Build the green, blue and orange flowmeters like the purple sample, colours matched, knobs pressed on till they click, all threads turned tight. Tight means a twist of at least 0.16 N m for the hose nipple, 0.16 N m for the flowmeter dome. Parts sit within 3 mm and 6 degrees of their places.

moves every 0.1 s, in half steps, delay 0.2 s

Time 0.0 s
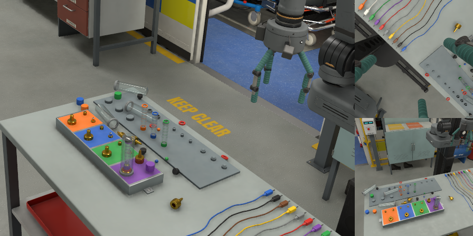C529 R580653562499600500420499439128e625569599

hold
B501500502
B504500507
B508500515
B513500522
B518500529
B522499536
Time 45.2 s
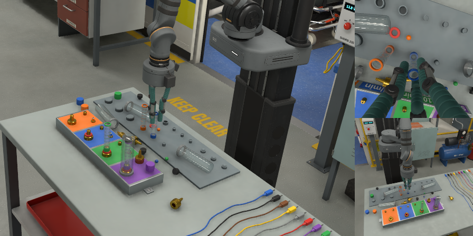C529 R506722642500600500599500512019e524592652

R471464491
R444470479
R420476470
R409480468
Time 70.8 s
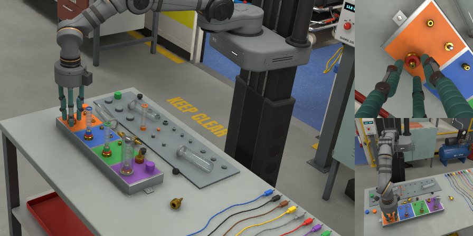C529 R437729641501600501580499560042e484628663

R502462501499500502493
R516446504
R532438506
R554448510
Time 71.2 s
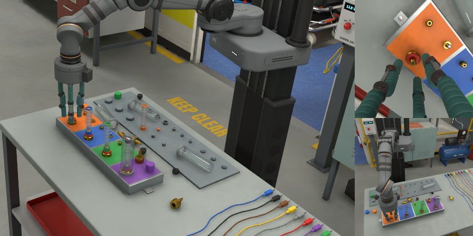C529 R438723641500600500580500560040e486620663

R576468514
R590484517e555432495
R597492520e560442495
R599496520
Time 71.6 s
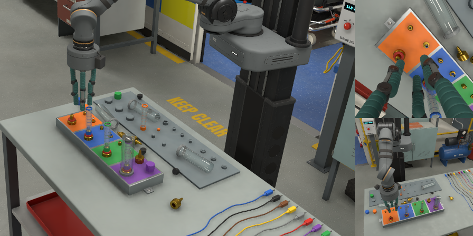C529 R451713644499600500580501560035e497603663

R599496520
R599496520
R597496520
R597496520
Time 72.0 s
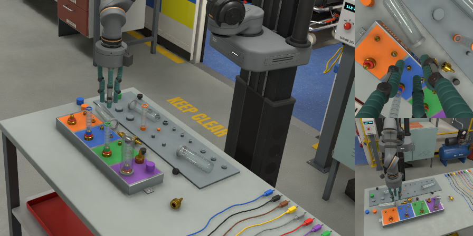C529 R472712648499600500580501560035e509592663

R592496518
R570498514
R545500511
R522500504
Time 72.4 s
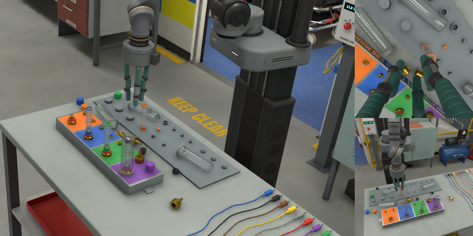C529 R493711653499600500580501560035e520585664

hold
hold
hold
R499512502
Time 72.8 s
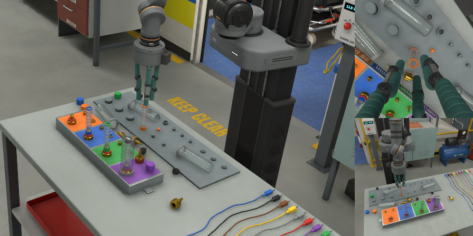C529 R497711653500600500580500560035e521584664

R499526502
R498536499
R498542499
R500536500
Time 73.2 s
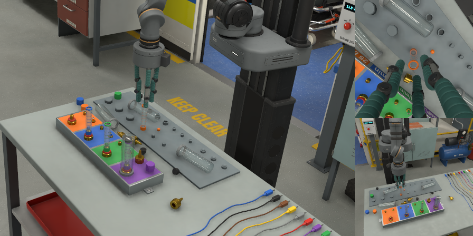C529 R497715654500600500580500560035e517588662

R500526500
R500516500
R500508500
hold
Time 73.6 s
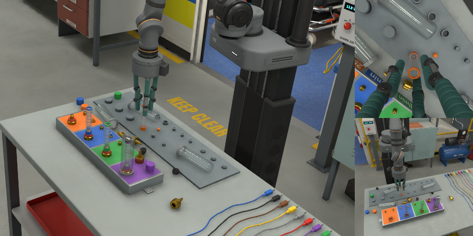C529 R497722654500600500580500560035e513592661

hold
R500500500500500500481
hold
hold
hold
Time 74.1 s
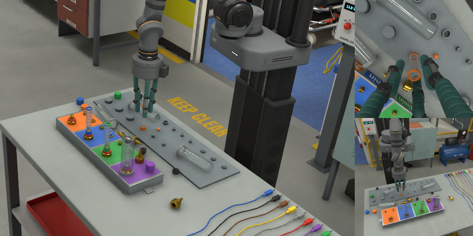C529 R496723654500600500580500560033e513593660

hold
hold
hold
R500500500500500500496
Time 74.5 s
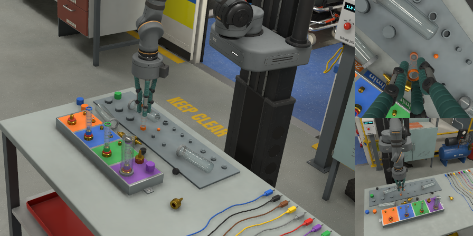C529 R496723654500600500580500560019e513593660

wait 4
R500480500
R498462499
R484458498
R463464495
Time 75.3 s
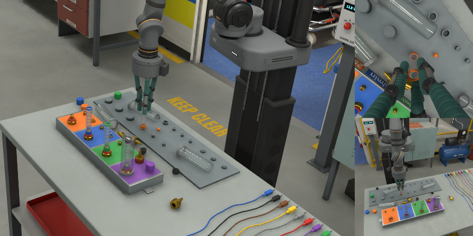C529 R496719653500600500580500560019e516590662

R431472489
R409478487
R399478485
R397478485
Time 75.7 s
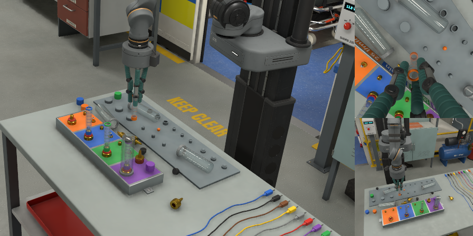C529 R483712651501600501580499560019e512589664

R397478485e457532505
R397478485e456538505
R396478482
R395478484
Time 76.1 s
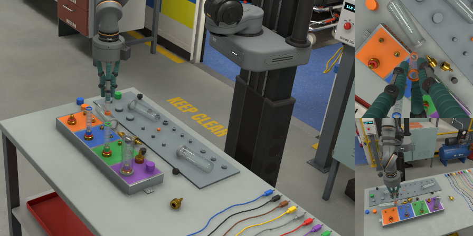C529 R460706648501600501580499560019e502596665

R407482486
R421488487497500503500
R450504492
R474516495499500504500
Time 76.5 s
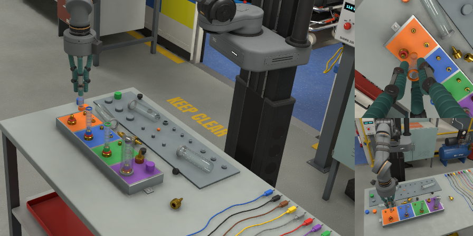C529 R440703645501600501580499560019e490608666

R491514496
hold
R500500500
hold
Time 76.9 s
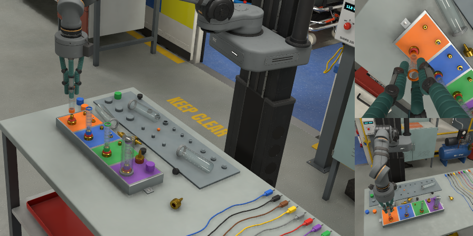C529 R437705644499600500580500560019e488612666

hold
R500508500
R500518500
R500522500
R500522500
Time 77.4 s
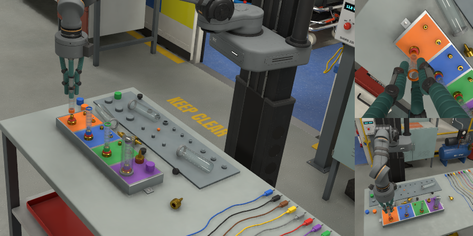C529 R437706644499600500580500560019e488613666

R500520500
R500518500
hold
hold
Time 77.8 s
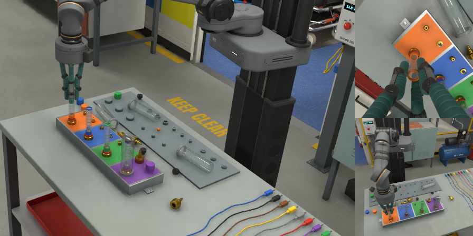C529 R437711644499600500580500560019e487615666

R498504499500500500510
hold
hold
hold
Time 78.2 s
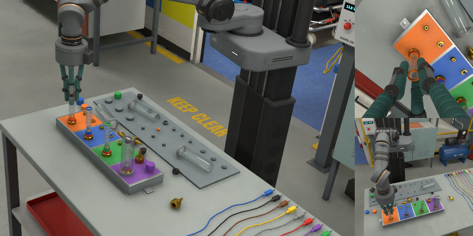C529 R437712644499600500580500560023e487615666

R502494501
R500478500
R500460500
R504442501
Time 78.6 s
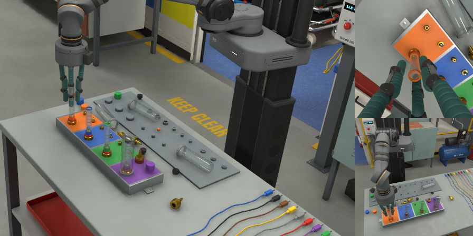C529 R437711644499600500580500560029e487614666

R512436502501500498497
R529460502
R547492505
R570518507
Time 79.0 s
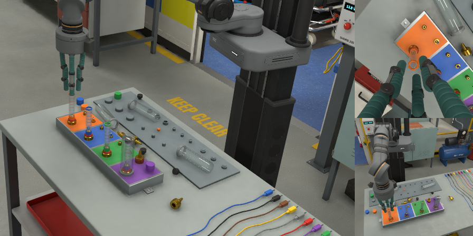C529 R439699644499600500580501560027e491606667

R586536509e550460487
R595544510
R597546509
R595544510
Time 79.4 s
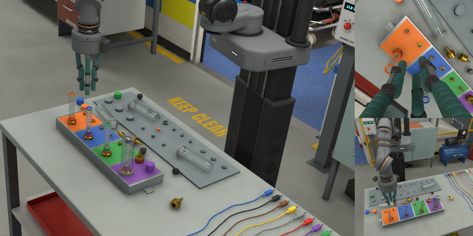C529 R455704646499600500580501560026e501597665

R594544512
R595546510
R596546511
R595544510
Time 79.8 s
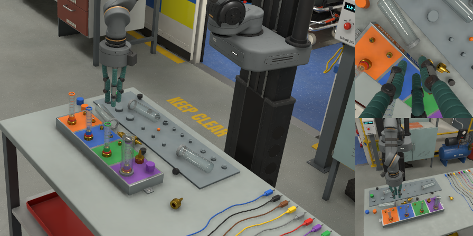C529 R476714649499600500580501560026e509593662

R595544510
R592544511
R586542509
R568532507
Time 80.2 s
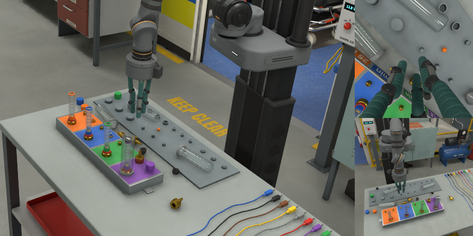C529 R497725651499600500580500560026e513595658

R545520504
R522510504
Re528506506
Re529504509
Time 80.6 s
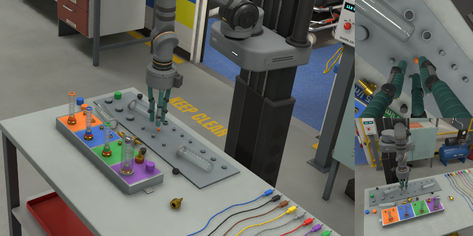C529 R510731653500600500580500560026e514598655

Re529504509
hold
hold
R499514497
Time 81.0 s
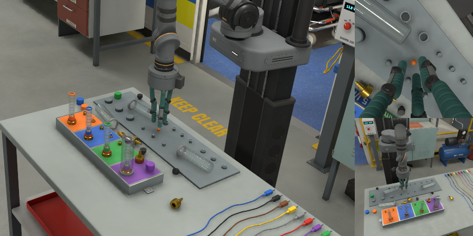C529 R510731653500600500580500560026e514598655

R499528497
R500530500
R500526500
R500518500
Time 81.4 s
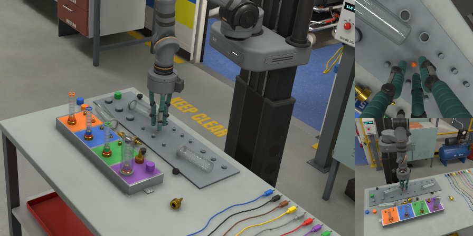C529 R510736652500600500580500560026e512603654

R502508501
R500502500
hold
R500500500500500500483
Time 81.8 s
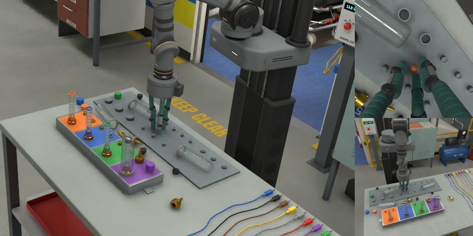C529 R510738652500600500580500560026e511605653

hold
hold
hold
hold
hold
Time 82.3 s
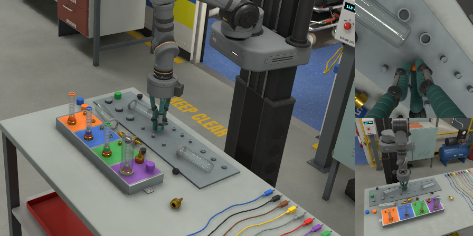C529 R510738652500600500580500560011e511605653

hold
R500500500500500500497
hold
hold
hold
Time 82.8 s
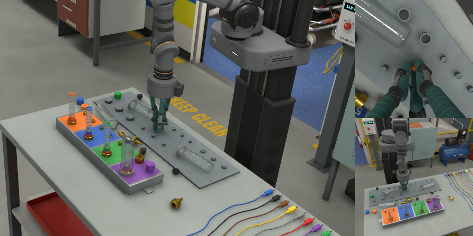C529 R510738652500600500580500560010e511605653

hold
R498484499
R494466500
R477458498
R456458496
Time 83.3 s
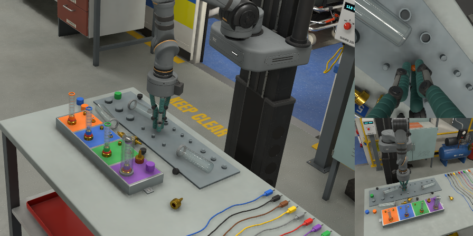C529 R509734652500600500580500560010e512602654

R432458493
R416460492
R410458489
R410458489
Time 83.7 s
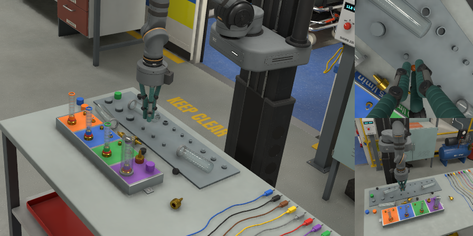C529 R496725651500600500580500560010e511595658

R412458490
R412458490
R410456489
R409458491
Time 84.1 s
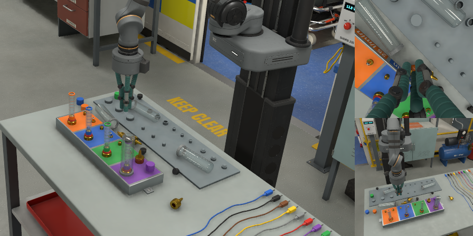C529 R476715648500600501580499560010e507593662

R411458492
R412458490
R410458489
R412460490
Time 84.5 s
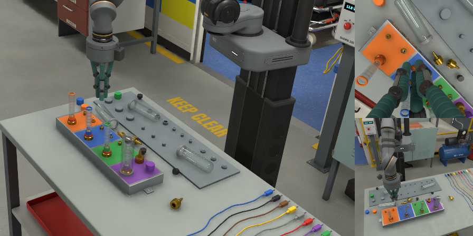C529 R456705646500600501580499560010e499597665

R424468491
R439478492
R462498494
R482514497499500504500
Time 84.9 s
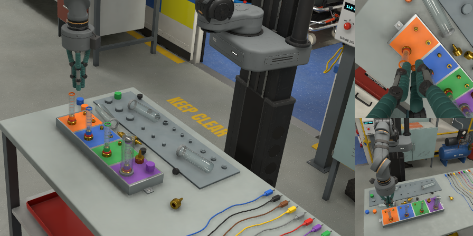C529 R439698644501600501580499560010e490606667

R492514499
R498504499
hold
hold
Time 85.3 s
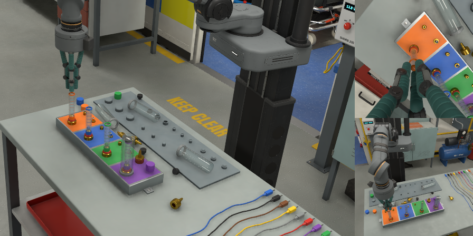C529 R437700644499600500580500560010e489609667

R500506500
R500512500
R500516500498500499500
R500514500
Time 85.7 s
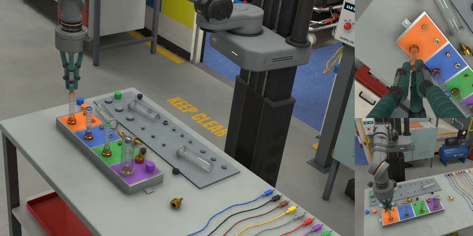C529 R437701644499600500580501560010e488609667

R500508500
hold
hold
hold
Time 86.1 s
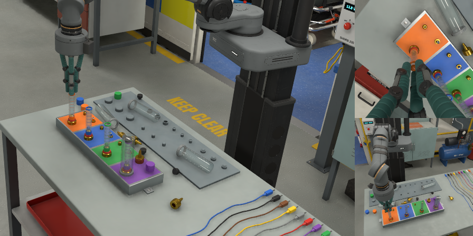C529 R437703644499600499580501560010e488610667

R500500500500500500510
hold
hold
hold
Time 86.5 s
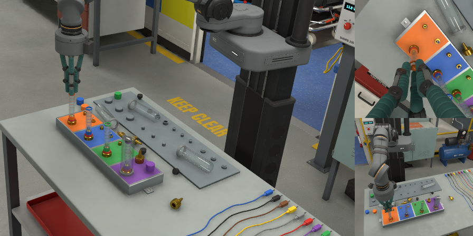C529 R437703644499600499580501560017e488610667

R500498500
R502482501
R505466498501500498515
R520470493
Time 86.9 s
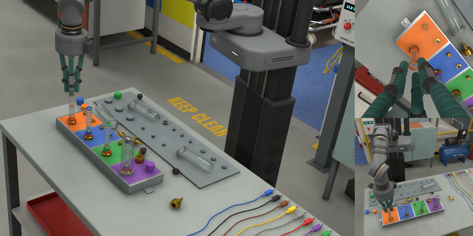C529 R437702644499600499580501560021e488609667

R535486486e530474483
R557512474
R575534464
R584544463
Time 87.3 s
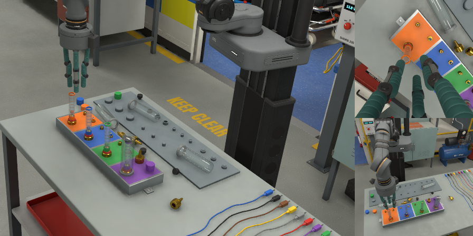C529 R445699640500600499580500560036e494604664

R584546465
R586546464
R587546462
R587548462
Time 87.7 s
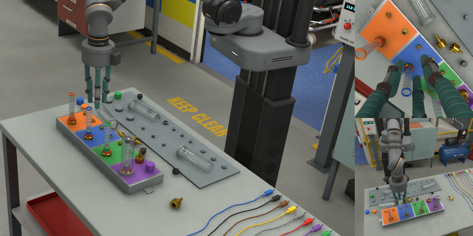C529 R463709633500600499580500560036e504599656

R586548464
R586548464
R584546463
R579544466
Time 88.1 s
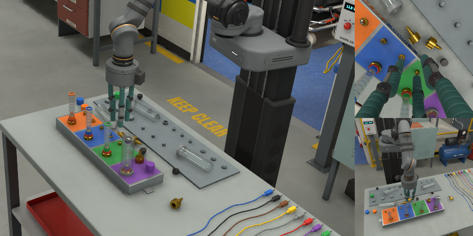C529 R483720624500600500580500560036e513600647

R569542470502500501500
R546540481
R522534491
R507520498
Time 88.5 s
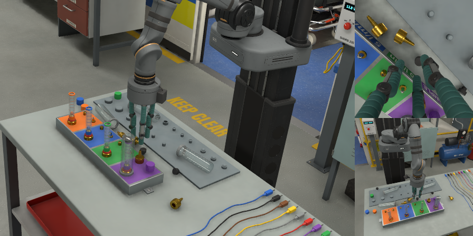C529 R498730618499600501580500560036e519605638

hold
hold
hold
hold
